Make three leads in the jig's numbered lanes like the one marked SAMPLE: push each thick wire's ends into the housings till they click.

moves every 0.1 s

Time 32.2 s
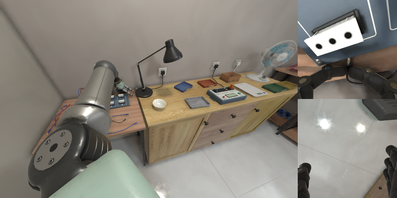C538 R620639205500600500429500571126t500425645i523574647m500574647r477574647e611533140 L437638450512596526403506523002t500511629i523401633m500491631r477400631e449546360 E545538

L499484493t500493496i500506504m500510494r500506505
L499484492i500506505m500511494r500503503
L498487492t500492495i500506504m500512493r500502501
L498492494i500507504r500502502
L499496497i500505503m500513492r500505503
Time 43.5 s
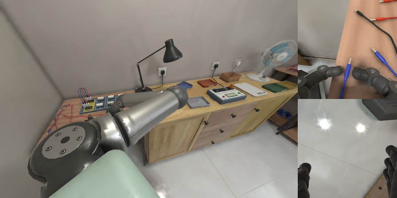C538 R620639205500600500429500571126t500425645i523574647m500574647r477574647e610533140 L411638335429561465466514593014t500516628i523397629m500485631r477397629e525562332 E545538

Lt500501501
L499503499t500501502
Lt500498502m500503500
Lt500496502m500505500
Lt500496501m500505500
Lt500496501m500505500
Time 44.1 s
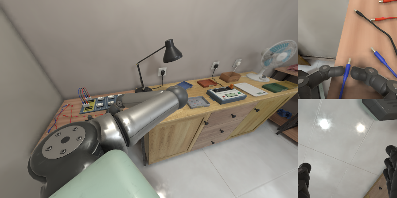C538 R620639205500600500429500571126t500425645i523574647m500574647r477574647e610533140 L411638336429562465466513593007t500514628i523397629m500489631r477397629e525562332 E545538

Lt500497501m500505500
Lt500497501m500505500
Lt500501500m500501499
Lt500495497i500503502m500510493r500502502
Lt500490493i500506505m500518486r500505504
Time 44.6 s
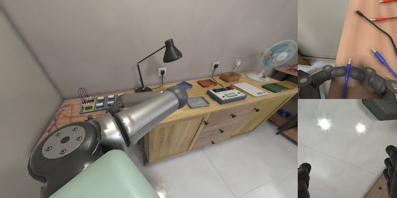C538 R620639205500600500429500571126t500425645i523574647m500574647r477574647e610533140 L411638336429562465466513593002t500512628i523398630m500492630r477397629e525562332 E545538

Lt500486490i500506505m500523482r500508506
L499501499i500506505r500506505
L499494499t500485490i500506505m500524482r500506505
L499486499i500507505r500507505
L499479500t500486491i500507504m500521485
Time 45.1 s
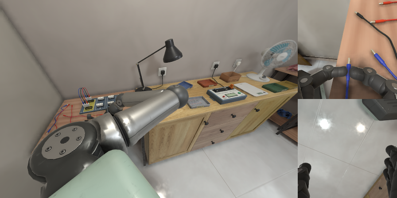C538 R620639205500600500429500571126t500425645i523574647m500574647r477574647e610533140 L411635335430562465466514593002t500512629i523407637m500493630r477407637e526561332 E545538

L500480500t500490493i500507504m500515490r500506504
L499489500t500492495i500507504m500511493r500507504
Li500507504
L499500500i500507504r500504502
Lr500503501
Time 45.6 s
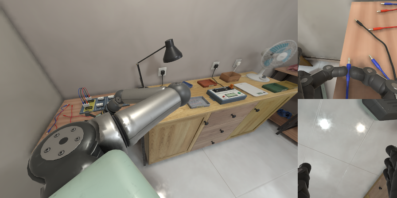C538 R620639205500600500429500571126t500425645i523574647m500574647r477574647e610533140 L411630335430562465466514593002t500512629i523417643m500493631r477416643e527558331 E545538

hold
Lr500503501
L497497500499501499500r500504502
L491488502496505497500
L484476505493510495500
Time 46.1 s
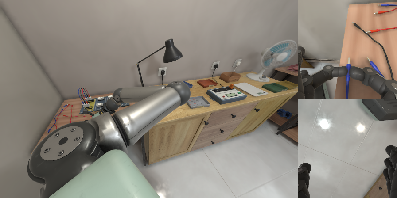C538 R620639205500600500429500571126t500425645i523574647m500574647r477574647e610533140 L408626336430562466471519594002t500512629i523421645m500493631r477422645e526557332 E545538

L478466507489515493500
L473458507486518491500t500491494m500512492e487480513
L469454508484521490500t500489493m500515491
L466453510483524490500t500488491m500517488
L464456510481526490500t500486490m500519486
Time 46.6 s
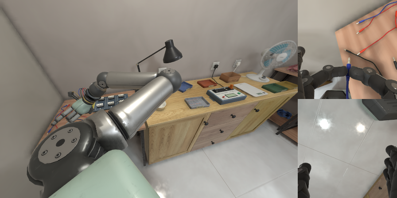C538 R620640205500600500429500571126t500425645i523574647m500574647r477574647e610533140 L393603341430566475513547588001t500512629i523421645m500493631r477422645e518548339 E545538

L463458511480528490500t500485489m500522484
L461461512479530491500t500484488m500523482
L460464513477532491500e465477518
L461469513476534492500
L465473513476536493500
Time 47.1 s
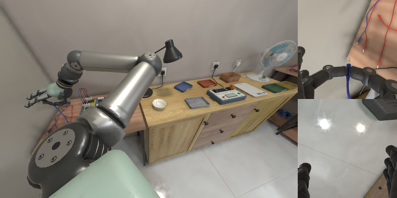C538 R620639205500600500429500571126t500425645i523574647m500574647r477574647e610533140 L373584349430571487562568539001t500512629i523421645m500493631r477422645e499536350 E545538

L475480514475538494500
L488488516474540494500
L504498517474541496500
L518507516474541498500e513509497
L530515516475539499500e525514493
